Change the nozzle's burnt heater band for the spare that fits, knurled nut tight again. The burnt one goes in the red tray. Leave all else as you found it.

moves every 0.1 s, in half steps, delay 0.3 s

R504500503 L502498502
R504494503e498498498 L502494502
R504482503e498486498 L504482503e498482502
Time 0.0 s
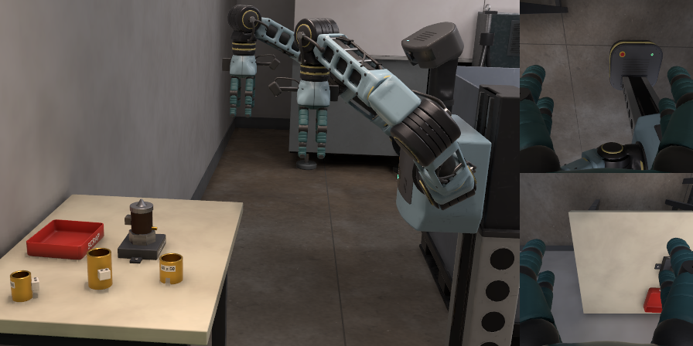C516 R489574656500600500495500400112t519434631i519566631m481566631r481434631e552555682 L527577572500600500505500600112t519566631i519434631m481434631r481566631e573558522

R504464503e498466500 L504464503e498464502
R504446503e499454492 L504446503e498448502
R504430503e499446482 L504430503e497436504
R504424503e501440480 L504422503e497432506
R504428503e500440486 L502426502e497432504
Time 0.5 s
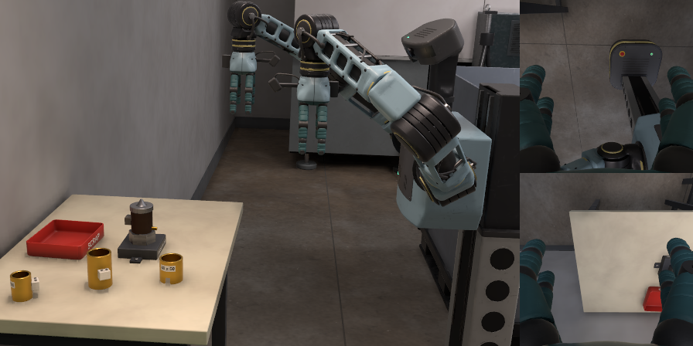C516 R489570656500600500495500400112t519434631i519566631m481566631r481434631e552551681 L527573572500600500505500600112t519566631i519434631m481434631r481566631e573554522

R504432503e499438494 L502430502e497434504
R504436503e498438500 L502436502e500436502
R504446503e498436514 L502444502e500440498
R504460503e497448520 L504460503e501454496
Re497470516
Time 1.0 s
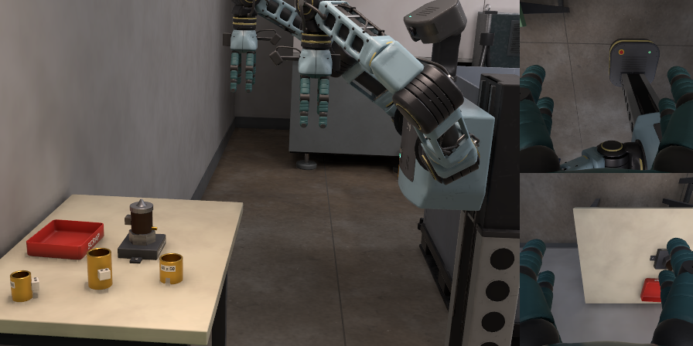C516 R489556656500600500495500400112t519434631i519566631m481566631r481434631e552539679 L527559572500600500505500600112t519566631i519434631m481434631r481566631e573541523

hold
hold
hold
hold
R506500503
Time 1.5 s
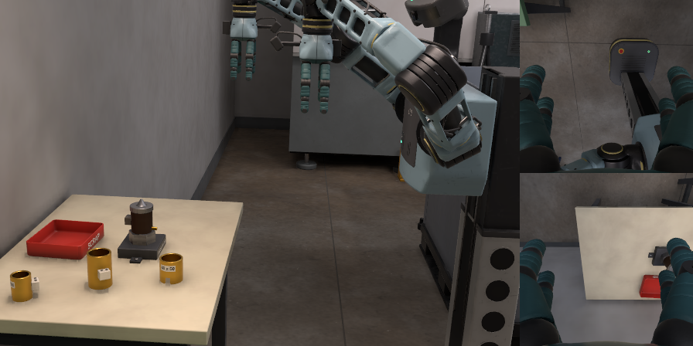C516 R489552656500600500495500400112t519434631i519566631m481566631r481434631e552533681 L527554572500600500505500600112t519566631i519434631m481434631r481566631e573535522

hold
B502500500
B507501501
B515503502
B523505503
B531506503
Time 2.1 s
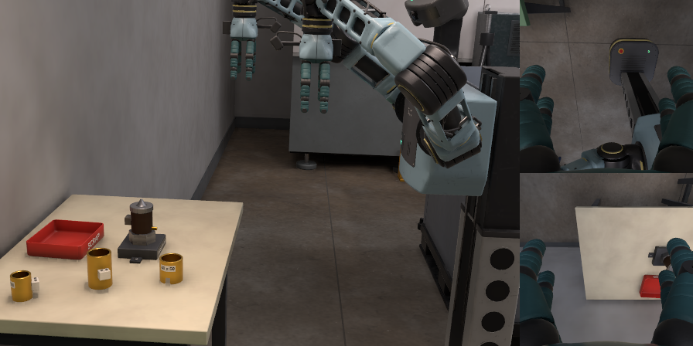C516 R489551656500600500495500400112t519434631i519566631m481566631r481434631e551532682 L527554572500600500505500600112t519566631i519434631m481434631r481566631e572535522

B539508504
B545509505
B550510506
B553510506
L504498501 B556511506
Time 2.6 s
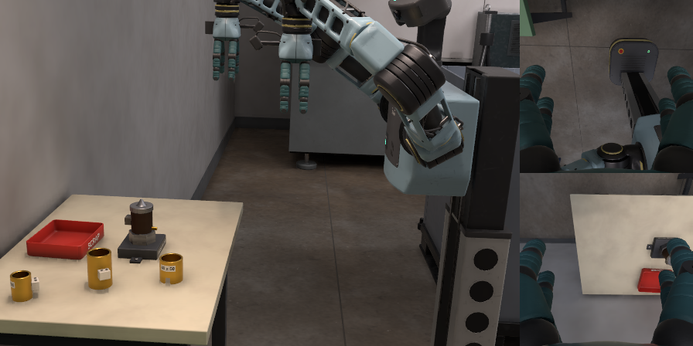C516 R471552651500600500496500400112t519434631i519566631m481566631r481434631e533533678 L510554568500600500504500600112t519566631i519434631m481434631r481566631e556535519

B558511506
B559512507
B558512507
B556511506
B552510506
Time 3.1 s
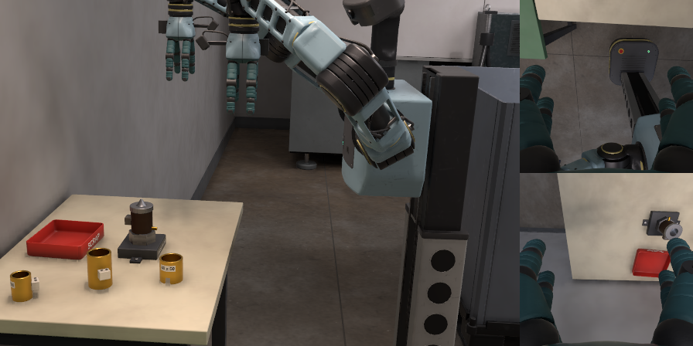C516 R442552644500600500498500400112t519434631i519566631m481566631r481434631e503533672 L483554561500600500501500600112t519566631i519434631m481434631r481566631e530535513

B548509506
B542508505
B536507504
B529506503
B521504502
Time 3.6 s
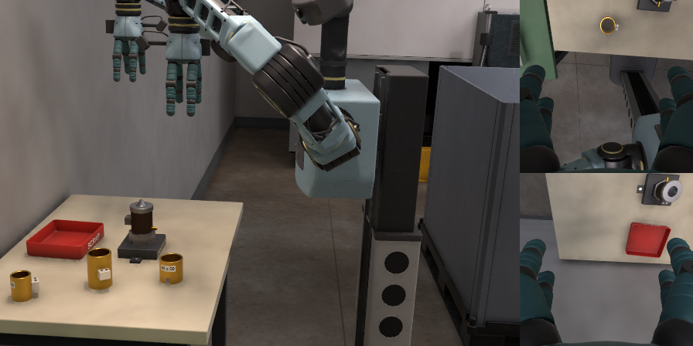C516 R415552636500600500501500400112t519434631i519566631m481566631r481434631e477532666 L458554554500600500499500600112t519566631i519434631m481434631r481566631e507535508

B512502501
hold
hold
hold
hold
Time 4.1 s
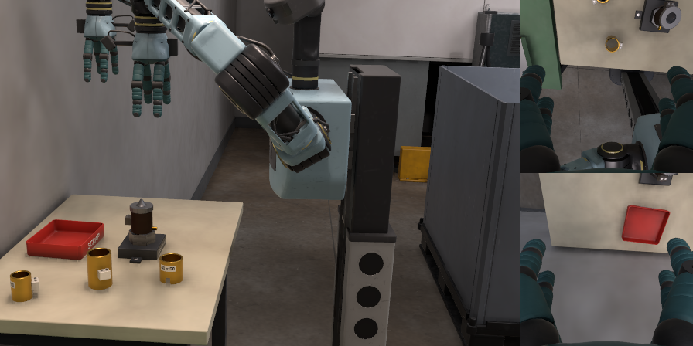C516 R405552633500600500501500400112t519434631i519566631m481566631r481434631e467532664 L448554552500600500499500600112t519566631i519434631m481434631r481566631e498535505

hold
hold
hold
hold
hold
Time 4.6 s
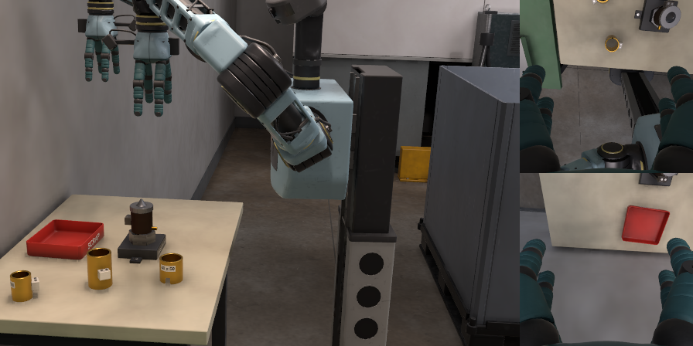C516 R406552633500600500501500400112t519434631i519566631m481566631r481434631e467533663 L449554552500600500499500600112t519566631i519434631m481434631r481566631e498535505

hold
hold
E500504
E499523
E498551
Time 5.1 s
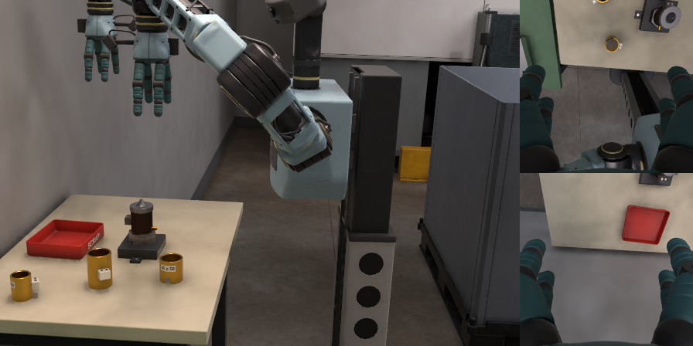C516 R406552633500600500501500400112t519434631i519566631m481566631r481434631e467532663 L449554552500600500499500600112t519566631i519434631m481434631r481566631e498535505

E497576
E497581
E498563
hold
hold
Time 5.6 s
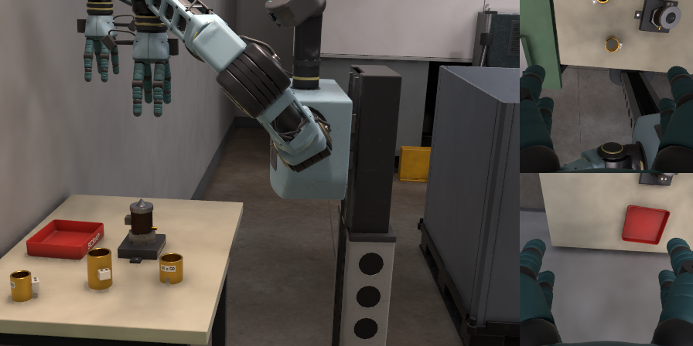C516 R406552633500600500501500400112t519434631i519566631m481566631r481434631e467532663 L449554552500600500499500600112t519566631i519434631m481434631r481566631e498535505

hold
hold
hold
hold
R512516491500498500500t500502500i500498500m500498500r500502500 L500512500500508500500t500498500i500502500m500502500r500497500
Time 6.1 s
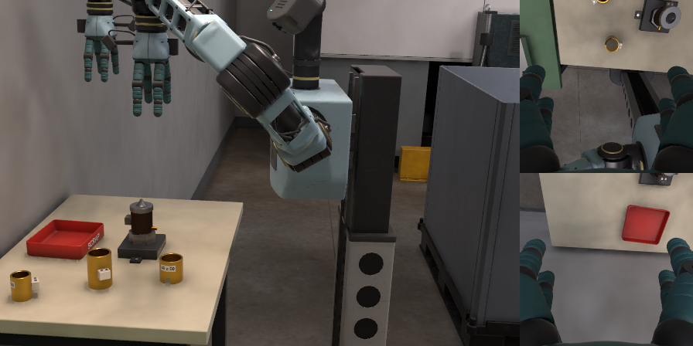C516 R406552633500600500501500400112t519434631i519566631m481566631r481434631e467532663 L449554552500600500499500600112t519566631i519434631m481434631r481566631e498535505

R522534476500496500500t500512500i500488500m500488500r500512500 L495528495500516500500t500488500i500512500m500512500r500488500
R537560455500492500500 L491550488500528500500t500488500i500512500m500512500r500488500
R549580439498490500500t500511500i500489500m500489500r500511500 L486568482500538500500t500489500i500511500m500511500r500489500
R558594425498486500500t500511499i500490499m500490499r500510499 L484580480500544500500t500489500i500511500m500511500r500489500
R564602418498486500500t500511500i500489500m500489500r500511500 L481588477500548500500t500489500i500511500m500511500r500489500
R566606417498484500500t500511500i500489500m500489500r500511500 L481590477500550502500t500489500i500511500m500511500r500489500
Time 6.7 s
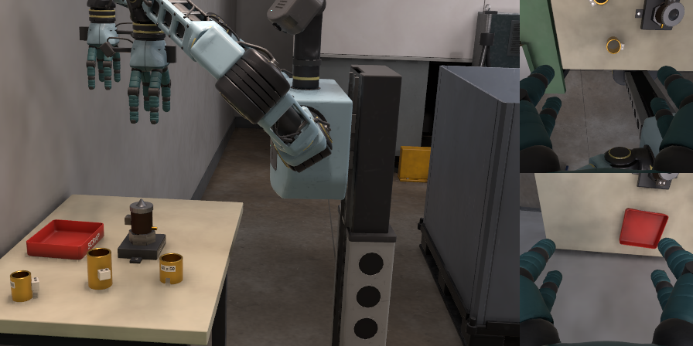C516 R411561626500600501505501400090t519447631i519553632m481553632r481447632e467530671 L447562550500600500513500599090t519553631i519446631m481446631r481553631e498539503

R567608415498486500500t500505500i500489500m500489500r500511500 L481590475500552502500t500496500i500511500m500511500r500490500
R564608416498486500500t500505500i500496500m500496500r500504500 L481590477500552502500t500496500i500504500m500504500r500496500e506538481
R565608414498486500500i500496500m500496500r500504500 L481590477500552500500t500496500i500504500m500504500r500496500
R564608416498484500500t500508499i500489499m500489499r500511499 L479592477500550500500t500495499i500506499m500505499r500494499
R564608416496484499500t500502500i500498500m500498500r500502500 L481592477500550500500t500486498i500522497m500522497r500478497
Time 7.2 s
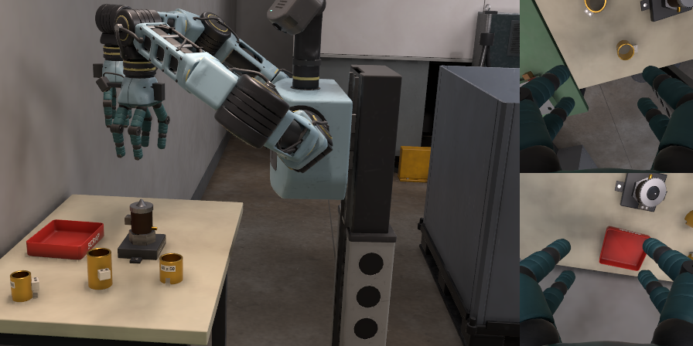C516 R421579612500600501513501401065t519459631i519540631m481540631r481460631e466532673 L443578545500600500542500591066t519542631i519459632m481459632r481541631e498548498

R556606427496486499500t500509499i500487498m500487498r500513498 L481590477500550502500t500495499i500507499m500507499r500493499
R546600441498488500500t500498500i500503500m500503500r500497500 L483584478500548502500t500503500i500496500m500496500r500504500
R532584460498490500500 L486572482500540502500t500507501
R519566478498492500500 L489556487500532502500
R510542492 L494534492500520502500
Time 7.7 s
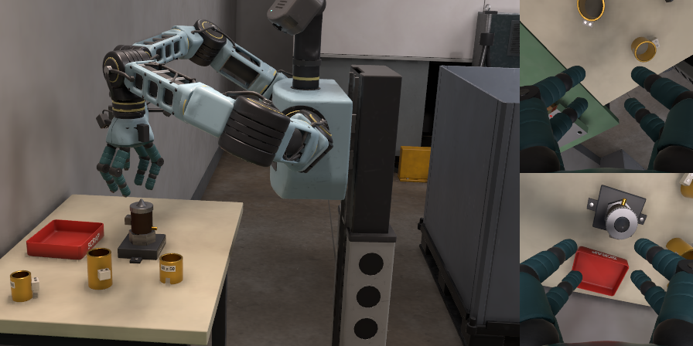C516 R432599597500600501523501403048t519467631i519531631m481531631r481469631e464537666 L439595541500600500570500572047t519533630i519470630m481470630r481530630e499555496

Lm500499500
hold
hold
L502500502
hold
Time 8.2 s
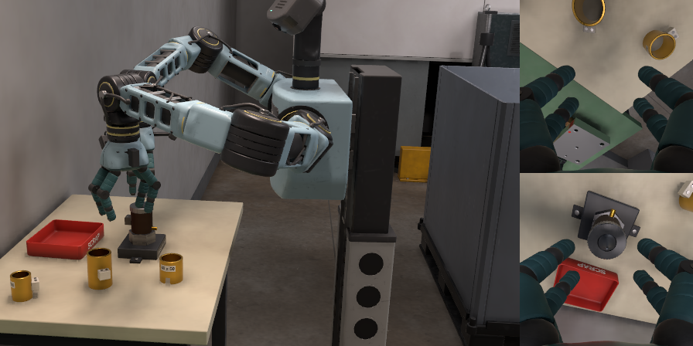C516 R434608594500600500526500403059t519463631i519537631m481537631r481463631e462540664 L437603539500600500579500561059t519538631i519462631m481462631r481538631e499558495

hold
hold
R503498503 L503498503
L505496503
hold
R503498503
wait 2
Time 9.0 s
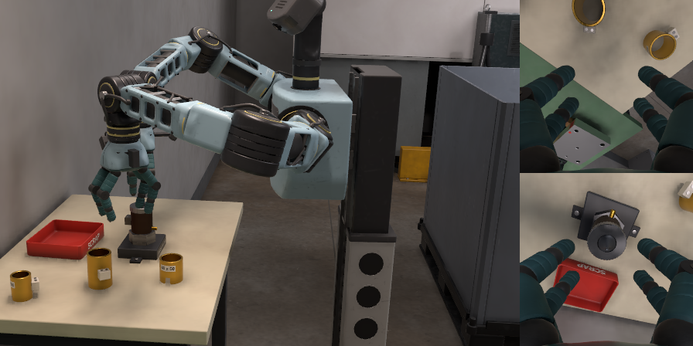C516 R434608594500600500526500403059t519463631i519537631m481537631r481463631e462540664 L438603539500600500579500561059t519538631i519462631m481462631r481538631e499558495

R503514503
R505532503
R507550504
R506560501
R505558503
R503550503
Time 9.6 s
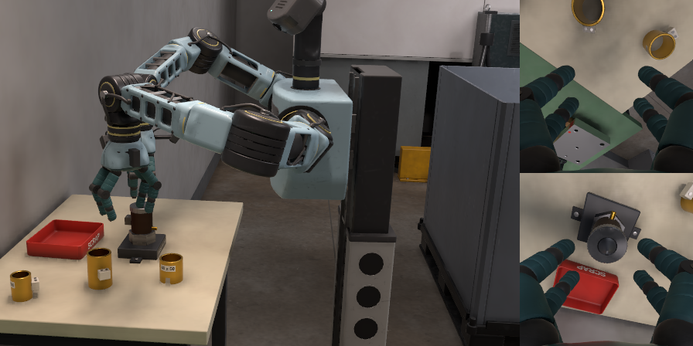C516 R435613594500600500526500403059t519463631i519537631m481537631r481463631e461541664 L438603539500600500579500561059t519538631i519462631m481462631r481538631e499558495

R503532503
hold
hold
hold
hold
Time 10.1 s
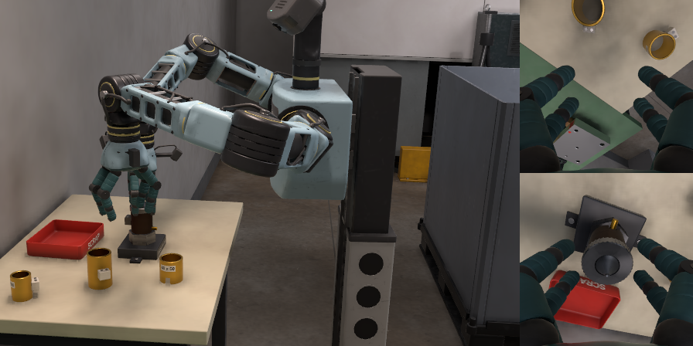C516 R435620594500600500526500403059t519463631i519537631m481537631r481463631e460544664 L438603539500600500579500561059t519538631i519462631m481462631r481538631e499558495

R502500500t500505500i500495500m500495500r500505500
hold
R502500498t500505500i500495500m500495500r500505500
Rt500505500i500495500m500495500r500505500
Rt500505500i500495500m500495500r500505500
Rt500505500i500495500m500495500r500505500
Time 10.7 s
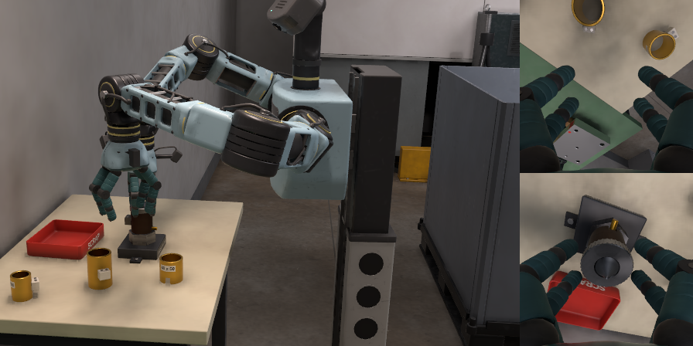C516 R435621594500600500526500403049t519468631i519533631m481533631r481467631e460544663 L438603539500600500579500561059t519538631i519462631m481462631r481538631e499558495

Rt500505500i500495500m500495500r500505500
Rt500504500i500495500m500495500r500505500
Rt500501500i500495500m500495500r500500499
Rt500499500i500495500m500499500r500499500
R503498503500492500500t500505499i500492498m500491498r500509498
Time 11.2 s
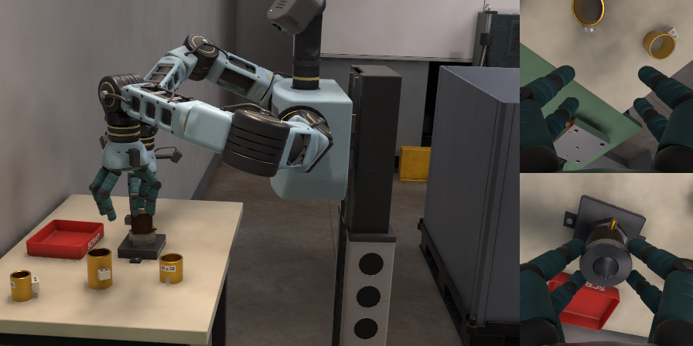C516 R435621594500600500526500403037t519474631i519527631m481528631r481472631e460544663 L438603539500600500579500561059t519538631i519462631m481462631r481538631e499558495

R502498502500482500500t500518494i500475490m500474490r500529490
R501498504500462500500t500524491i500468485m500466485r500537485
R502498502500440500500t500523491i500466483m500465483r500537483
R502498502500408500500t499524490i500463480m500461480r500540480
R502498502500380500500t499526488i500459476m500458476r500543476
R502496502500362500500t499528487i500458475m500456474r500545474
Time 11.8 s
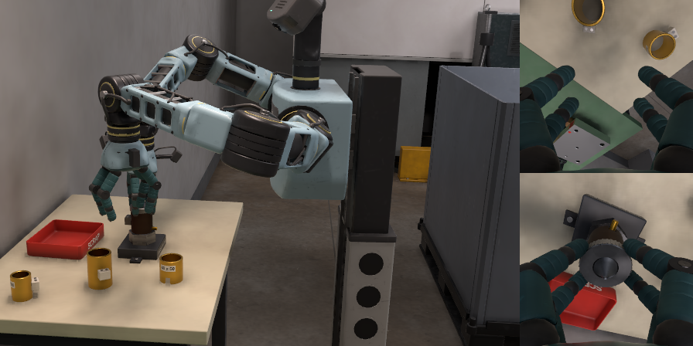C516 R435621594500600500536500407030t519477630i519523631m481525631r481474631e459545664 L438603539500600500579500561059t519538631i519462631m481462631r481538631e499558495

R502496500500352500500e491520504
R502496500500348502500
R504496501500348502500
R504496501500348502500
R504496499502348500500
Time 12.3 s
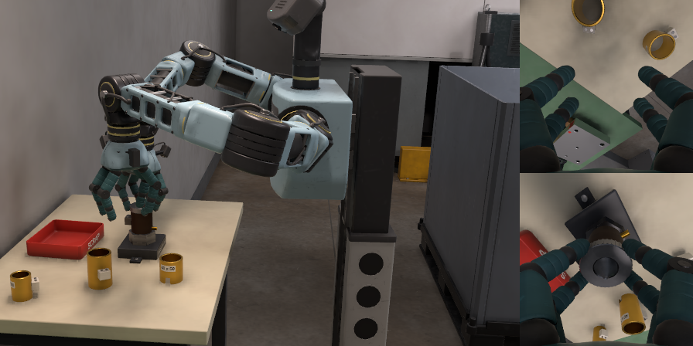C516 R435621594500600500596500471029t520478629i519522630m481525631r481474631e457549665 L437603539500600500579500561059t519538631i519462631m481462631r481538631e499558495

R504496499502346500500
R504496499500346500500 L503498503
R506496499500346500500
R506496499500346500500
R506496499500346502500
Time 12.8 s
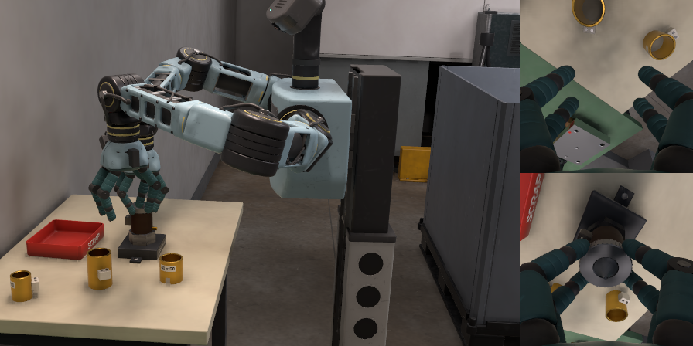C516 R435621594500600500582500558029t520478629i519522630m481525631r481474631e456554667 L437603539500600500579500561059t519538631i519462631m481462631r481538631e500558494

R508496500500346500500
R508496500500348500500
R508496502500348500500
R508496502500348500500
R508496502498346500500
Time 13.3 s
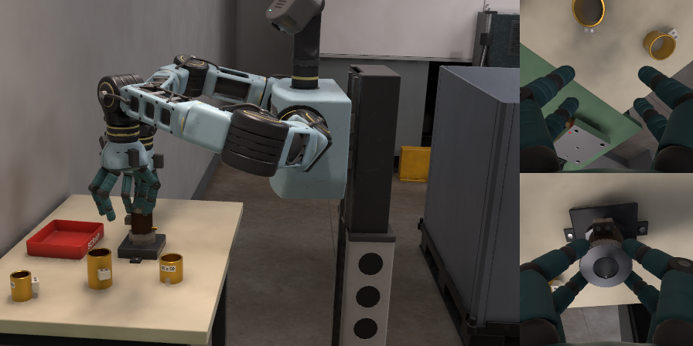C516 R434621594500600501484500599029t520478629i519522630m481525631r481474631e455558667 L437603539500600500579500561059t519538631i519462631m481462631r481538631e500558494

R508496502500346500500
R507496504500346500500e498510500
R507496504500346500500e500508502
R507496504500346500500e498508498
R507496504500346500500t499527488i501458475m501456474r501545474
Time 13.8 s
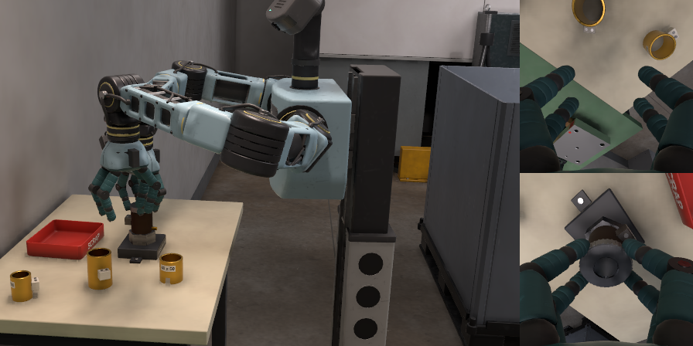C516 R434621593500600500413500549029t520478629i519522630m481525631r481474631e454561668 L437603539500600500579500561059t519538631i519462631m481462631r481538631e499558494

R505496505500346498500
R505496505500348498500
R505496505500354498500
R505496505500392500500
R503496505500436500500
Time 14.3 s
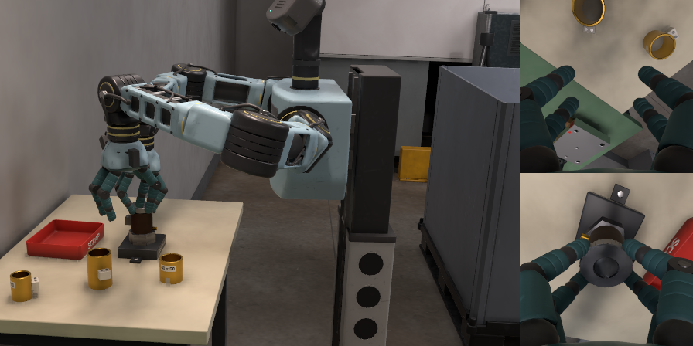C516 R435621593500600500418500443028t520478629i519522630m481525631r481475631e454563668 L438603539500600500579500561059t519538631i519462631m481462631r481538631e499558495

hold
hold
hold
hold
Rt499520492i501467483m501465483r501536483 L502498502500508500500
